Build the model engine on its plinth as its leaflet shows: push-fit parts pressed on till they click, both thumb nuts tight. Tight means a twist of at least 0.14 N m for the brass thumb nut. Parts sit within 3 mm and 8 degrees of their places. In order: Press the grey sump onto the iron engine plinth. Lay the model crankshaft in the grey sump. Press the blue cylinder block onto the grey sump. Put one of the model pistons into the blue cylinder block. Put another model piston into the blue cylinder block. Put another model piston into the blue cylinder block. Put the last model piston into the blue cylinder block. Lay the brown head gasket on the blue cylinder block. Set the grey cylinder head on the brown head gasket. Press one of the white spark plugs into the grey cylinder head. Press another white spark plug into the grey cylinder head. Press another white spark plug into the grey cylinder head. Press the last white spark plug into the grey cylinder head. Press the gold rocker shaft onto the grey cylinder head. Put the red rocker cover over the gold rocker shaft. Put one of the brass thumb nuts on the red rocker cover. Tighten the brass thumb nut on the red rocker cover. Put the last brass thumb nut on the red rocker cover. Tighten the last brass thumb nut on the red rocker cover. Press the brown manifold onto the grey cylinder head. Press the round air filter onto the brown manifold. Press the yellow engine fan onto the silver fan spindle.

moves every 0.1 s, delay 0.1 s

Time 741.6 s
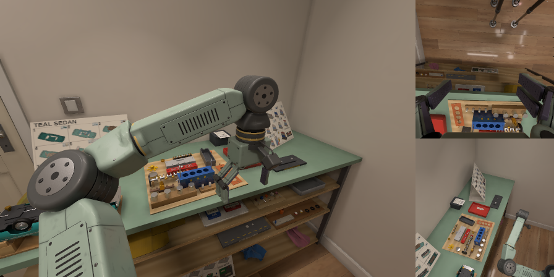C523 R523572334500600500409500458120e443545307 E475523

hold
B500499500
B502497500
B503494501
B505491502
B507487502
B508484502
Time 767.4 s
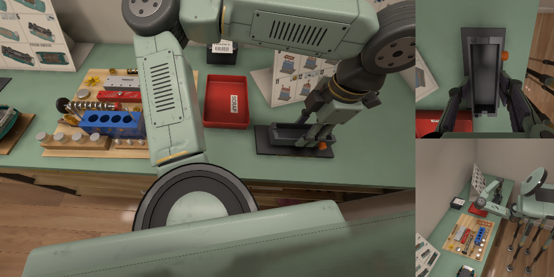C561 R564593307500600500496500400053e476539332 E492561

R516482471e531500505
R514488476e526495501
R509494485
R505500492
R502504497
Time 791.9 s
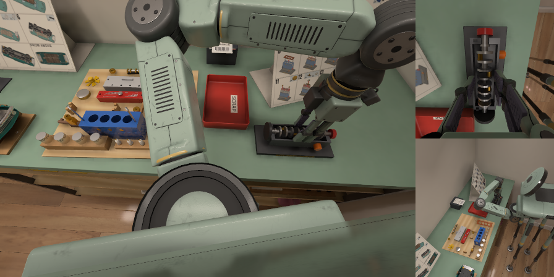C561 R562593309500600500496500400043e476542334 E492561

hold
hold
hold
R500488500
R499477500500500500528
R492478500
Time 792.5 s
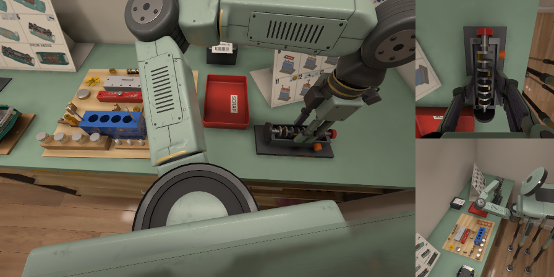C561 R562592309500600500496500400044e476541333 E492561

R482483500500497500500
R467486501500485500500
R456488501500471500500
R451490501500463500500
R450492502499461501500
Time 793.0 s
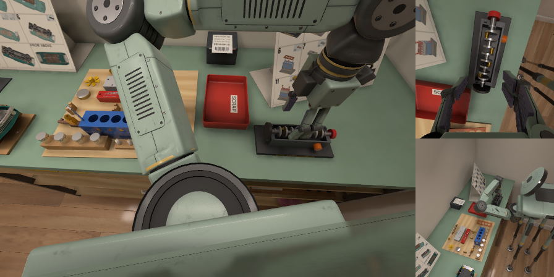C561 R549581309501600501518500402072e461537326 E492561

R447494502499459501500
R447495502499459501500e448499455
R448495503499459501500e452501451
R449497504500460501500e457501447
R448498503500460501500e462502443
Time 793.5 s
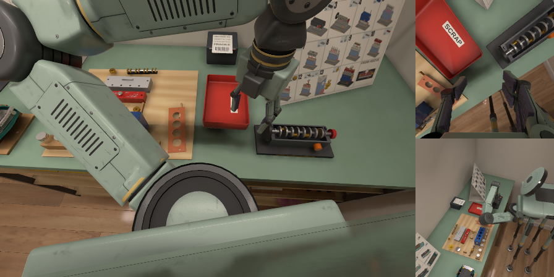C561 R521577310501600500581499442072e432535302 E492561

R447498503499459501500e465504440
R448499504499459501500e472504440
R449500504500460501500e480503441
R448500504500459501500e485503441
R447500504500459501500
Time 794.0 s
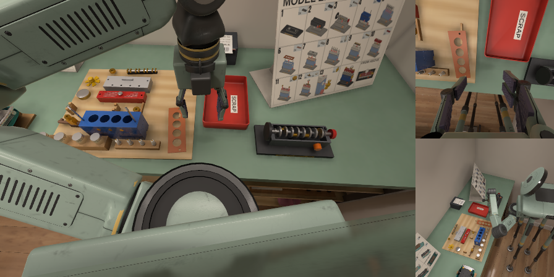C561 R492577312500600500599499514072e415538270 E492561

R448501505500460501500
R448502505500460501500
R448502504500459501500
R448502504500460501500
R448503505500461501500
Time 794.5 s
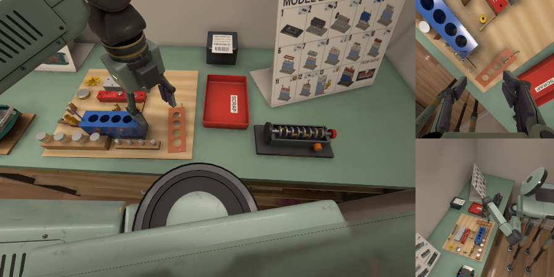C561 R464577314501600500560500580072e413538242 E492561

R448504505500461501500
R450505505500470501500e504499484
R455505504500482501500e500505491
R465506503500491501500
R478507503
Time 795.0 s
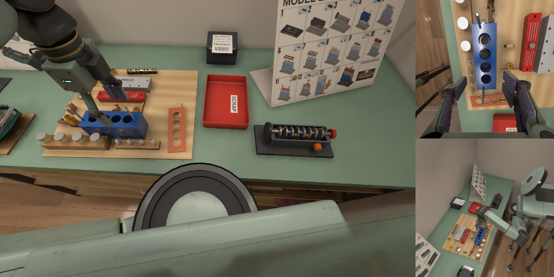C561 R436580316501600500504500600072e416537230 E492561

R489506502
R497505501
hold
hold
hold
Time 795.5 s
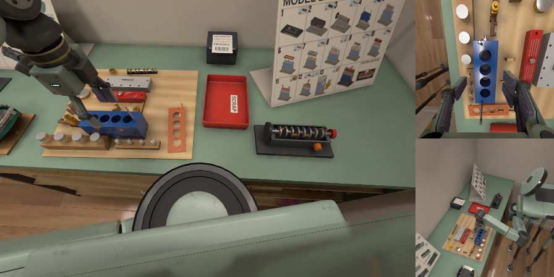C561 R430582316500600500502500600072e415539229 E492561

R500509501
R501518501
R501521500
R500521500501500500500
R500517500
